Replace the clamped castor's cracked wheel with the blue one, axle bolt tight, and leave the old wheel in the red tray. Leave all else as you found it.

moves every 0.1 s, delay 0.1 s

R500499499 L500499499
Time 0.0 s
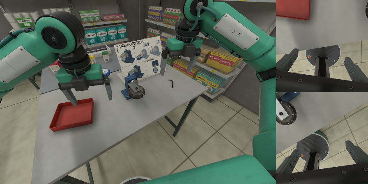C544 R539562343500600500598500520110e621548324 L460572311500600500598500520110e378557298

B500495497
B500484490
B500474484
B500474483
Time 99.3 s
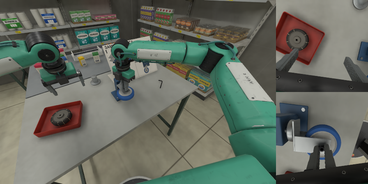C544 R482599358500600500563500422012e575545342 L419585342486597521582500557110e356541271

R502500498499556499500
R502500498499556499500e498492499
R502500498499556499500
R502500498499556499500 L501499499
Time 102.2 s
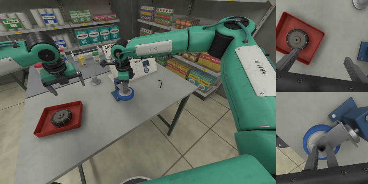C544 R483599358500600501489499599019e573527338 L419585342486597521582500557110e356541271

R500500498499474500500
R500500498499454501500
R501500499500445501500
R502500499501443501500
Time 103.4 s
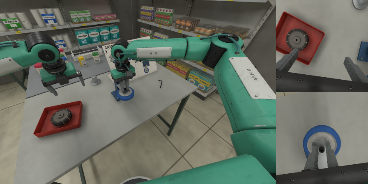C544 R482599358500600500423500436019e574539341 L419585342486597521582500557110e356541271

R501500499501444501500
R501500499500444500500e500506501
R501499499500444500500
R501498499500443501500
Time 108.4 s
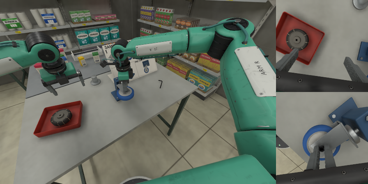C544 R482599358500600501489499599014e573528339 L419585342486597521582500557110e356541271

R501499499
hold
R501499498500489500500
R501500498500467500500
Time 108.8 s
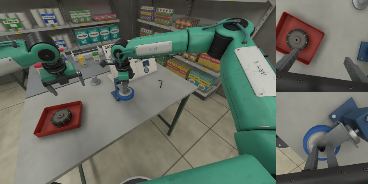C544 R482599358500600501489499599019e573528339 L419585342486597521582500557110e356541271

R501501498500450500500
R501500498500444501500
R501499499500443501500
R501499499500444501500
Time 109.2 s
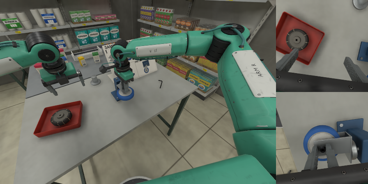C544 R482599358500600500425500566019e574534340 L419585342486597521582500557110e356541271

R501499499501444501500
R501500499501444501500e499508502
R501499499501443501500
R501499499501443500500
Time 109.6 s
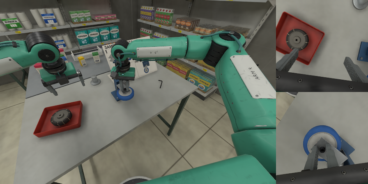C544 R482599358500600500401500488019e574538341 L419585342486597521582500557110e356541271

R501499499501444500500
R500499500500444501500
R501500500500443501500
R501500499501444501500e501506501
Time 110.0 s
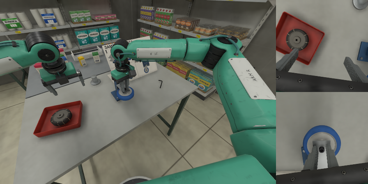C544 R482599358500600500435500424019e574541342 L419585342486597521582500557110e356541271

R501499499501444501500
R501498499500444500500
R501499499500443500500
R501500499501443501500
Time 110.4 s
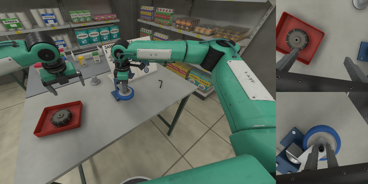C544 R482599358500600500524500403019e574545343 L419585342486597521582500557110e356541271

R501499500501444501500
R501499499500444500500e499505501
R501499499500444500500
R501499499500444501500
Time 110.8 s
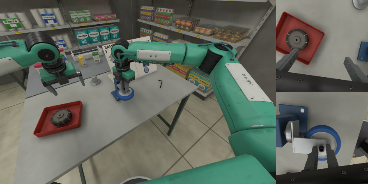C544 R482599358500600500588500453019e575547343 L419585342486597521582500557110e356541271

R501499499501444501500
R501500499501443501500
R501499499500454500481
R501499500500476500500
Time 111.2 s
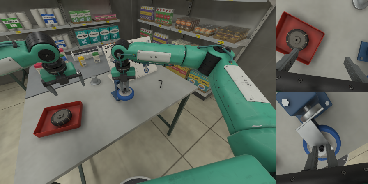C544 R482599358500600500597500524019e575550343 L419585342486597521582500557110e356541271

hold
hold
R501499499500511500500e498497500
R501499499500533500500
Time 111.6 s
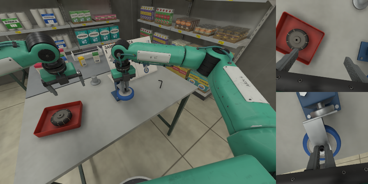C544 R482600358500600500590500544012e575550343 L419585342486597521582500557110e356541271

R501499499500550500500
R501499499500555499500
R502499499499556499500e499492499
R502499499499556499500
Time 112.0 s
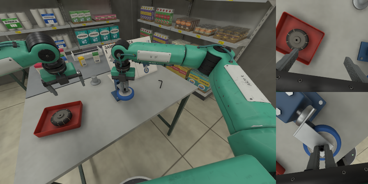C544 R482600358500600500598500483012e575549343 L419585342486597521582500557110e356542271

R502499499500557499500
R502499499500557499500
R502499499500556499500
R503499499499556499500
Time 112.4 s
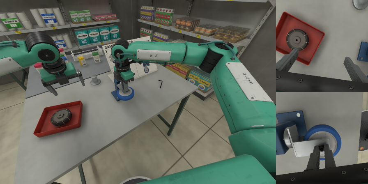C544 R482599358500600500543500410012e575545342 L419585342486597521582500557110e356541271

R503499498499556499500
R503499498499557499500e498492499
R503499498499556499500
R503500497499556499500
